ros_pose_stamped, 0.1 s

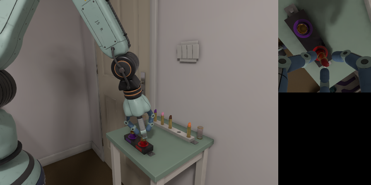R 391 -66 71, 26 4 -96, 59 -80 12, 31, tips 0 -24 146, 20 12 145, -20 12 145. Camera 121 -504 344, 49 84 -24, 86 -51 -1
pose: {position: {x: 0.3914, y: -0.0659, z: 0.0707}, orientation: {x: 0.940, y: 0.315, z: 0.133, w: 0.021}}
gripper: {position: 0.0311}
thumb: {thumb_x: 0.0000, thumb_y: -0.0243, thumb_z: 0.1459}
index: {index_x: 0.0200, index_y: 0.0117, index_z: 0.1455}
middle: {middle_x: -0.0200, middle_y: 0.0116, middle_z: 0.1452}

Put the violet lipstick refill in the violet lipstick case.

pose: {position: {x: 0.3936, y: -0.0637, z: 0.1067}, orientation: {x: 0.940, y: 0.315, z: 0.133, w: 0.021}}
gripper: {position: 0.0429}
thumb: {thumb_x: 0.0000, thumb_y: -0.0296, thumb_z: 0.1464}
index: {index_x: 0.0260, index_y: 0.0147, index_z: 0.1461}
middle: {middle_x: -0.0254, middle_y: 0.0150, middle_z: 0.1459}
